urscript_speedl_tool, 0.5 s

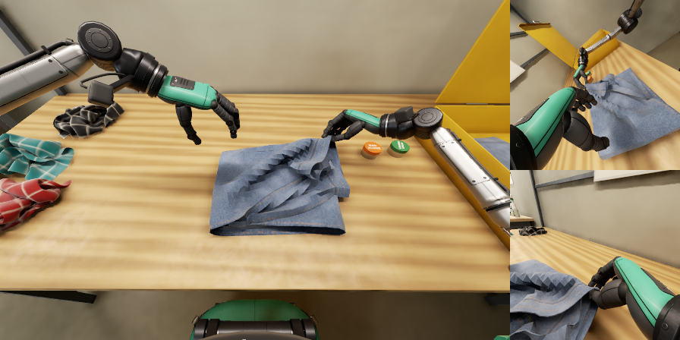R 223 371 437, -64 77 -1, -33 -27 91, 0, tips 15 40 123, 21 55 125, 4 55 125, -12 50 122, -28 52 109. L -90 270 325, 21 98 2, -97 21 -9, 69, tips 15 -5 125, 21 -89 125, 4 -89 126, -13 -90 122, -27 -91 109. Base. Head 0 42. Camera 1272, 0 77 64, 100 0 0

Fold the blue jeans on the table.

speedl(in_tool([-0.021, -0.002, 0.012, 0.10, 0.15, 0.19]), a=5) # right
rq_move(255) # right
set_thumb([0.000, 0.000, 0.000]) # right
set_index([0.000, 0.000, 0.000]) # right
set_middle([0.000, 0.000, 0.000]) # right
set_ring([0.000, 0.000, 0.000]) # right
set_little([0.000, 0.000, 0.000]) # right
speedl(in_tool([0.000, 0.000, 0.000, 0.00, 0.00, 0.00]), a=5) # left
rq_move(70) # left
set_thumb([0.000, 0.000, 0.000]) # left
set_index([0.000, 0.000, 0.000]) # left
set_middle([0.000, 0.000, 0.000]) # left
set_ring([0.000, 0.000, 0.000]) # left
set_little([0.000, 0.000, 0.000]) # left
set_base([0.000, 0.000, 0.000])
set_head([0.00, 0.00])
